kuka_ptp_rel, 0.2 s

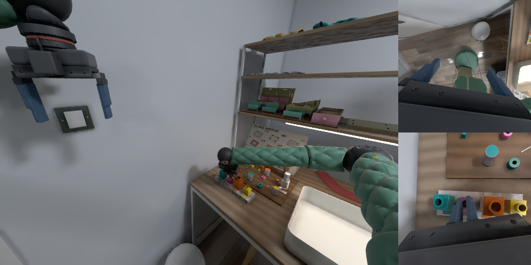R joints 90 61 -102 114 56 -88 109, 760 -409 89, 31 -40 -87, -79 -61 0, 9. L joints 130 48 -85 121 -49 104 -101, 498 153 563, 0 0 -100, 0 -100 0, 110. Torso joints 609. Base. Camera 151 -27 628, 90 -26 -35, -27 -96 0

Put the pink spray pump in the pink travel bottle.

R: PTP_REL {A1 -0.39, A2 0.02, A3 -0.09, A4 0.04, A5 -0.75, A6 0.35, A7 0.38}
R: GRIP(19.5)
